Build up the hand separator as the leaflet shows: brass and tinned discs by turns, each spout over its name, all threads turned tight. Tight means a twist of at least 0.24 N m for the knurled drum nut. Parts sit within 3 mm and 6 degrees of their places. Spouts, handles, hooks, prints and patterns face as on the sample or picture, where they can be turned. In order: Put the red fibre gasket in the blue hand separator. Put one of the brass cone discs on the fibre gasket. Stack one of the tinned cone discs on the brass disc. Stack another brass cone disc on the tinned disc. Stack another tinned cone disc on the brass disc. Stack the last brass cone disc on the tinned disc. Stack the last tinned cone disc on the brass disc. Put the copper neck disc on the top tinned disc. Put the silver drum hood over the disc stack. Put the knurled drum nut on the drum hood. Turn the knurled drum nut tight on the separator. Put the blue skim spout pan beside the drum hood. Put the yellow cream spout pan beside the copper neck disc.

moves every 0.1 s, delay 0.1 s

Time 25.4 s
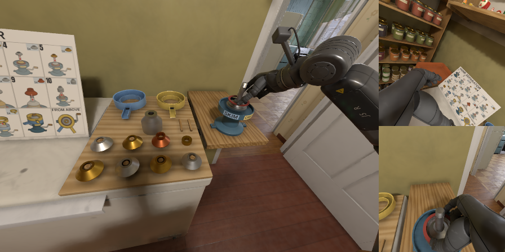C540 R549550356450585518532499595037t515512625i515583625m506545562r490542556l478542551e622548283 L407479229506546588600501493096t515512623i521394624m504394625r487393622l472396602e403519143 E480524

R499509502499500501500
R499512501
R500509500
R500505500
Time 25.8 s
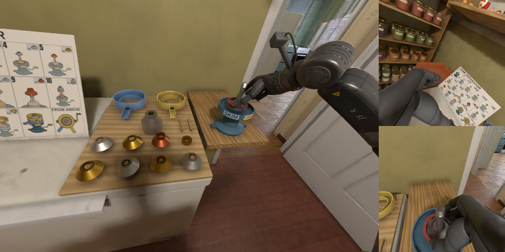C540 R549553356449584517532500595037t515512625i515583625m506545562r490542556l478542551e622549283 L407479229506546588600501493096t515512623i521394624m504394625r487393622l472396602e403519143 E480524

hold
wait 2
Rt500509499i500490499m500500501r500500501l500500501
Rt500501500i500498500m500499505r500500503l501499503
Rt500492500i500507500m500498508r500498508l501498507
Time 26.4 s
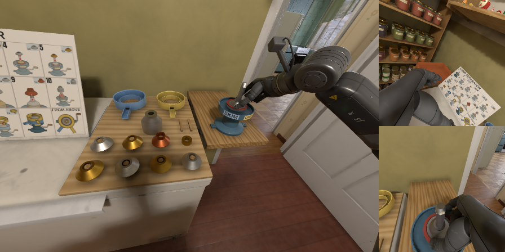C540 R549554357449584517532500595037t515512625i515583625m506545563r490542556l478542551e622550282 L407479229506546588600501493096t515512623i521394624m504394625r487393622l472396602e403519143 E480524

Rt500489500i500511500m500500506l501498505
R500497499t500489500i500511500m500500506r500499503
R500494499i500505500m500500505r500500502l500500502
R500490500m500500504r500500502
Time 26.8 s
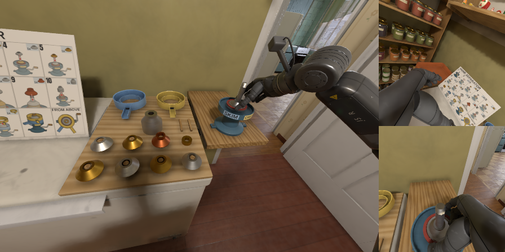C540 R549554356449584517532500595052t515501625i515593625m506544571r490540563l478539557e622550282 L407479229506546588600501493096t515512623i521394624m504394625r487393622l472396602e403519143 E480524

R499484500
R499472500r500500502l501500501e495489508
R499461499l501500501
R496454497500499500500
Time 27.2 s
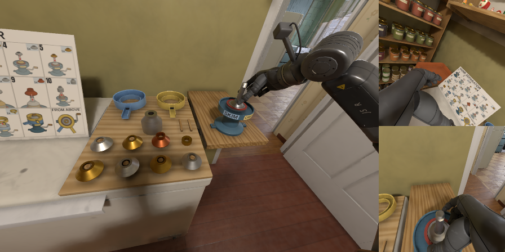C540 R549546356449584517532500595054t515500625i515593626m506544574r490540566l479539559e621548284 L407479229506546588600501493096t515512623i521394624m504394625r487393622l472396602e403519143 E480524

R491458494500497500500
R483468490500495500500
R475481486501494500500
R465497481501492500500
